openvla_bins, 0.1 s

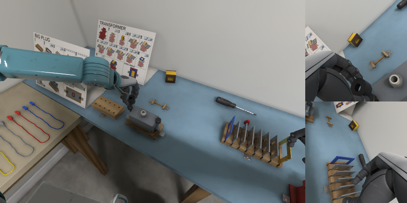R 413 140 391, 0 66 75, -26 -72 64, 18, tips 15 24 124, 15 70 125, 7 43 74. L -91 -11 579, 0 67 74, -45 66 -60, 31, tips 15 -24 124, 24 -70 126, 6 -70 125. Base. Head 15 48. Camera 577, 0 -67 -74

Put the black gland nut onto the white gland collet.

128 128 128 128 128 128 49 128 128 128 128 128 128 128 128 128 138 135 126 128 124 122 43 128 128 128 128 128 128 128 128 128 128 128 128 128 128
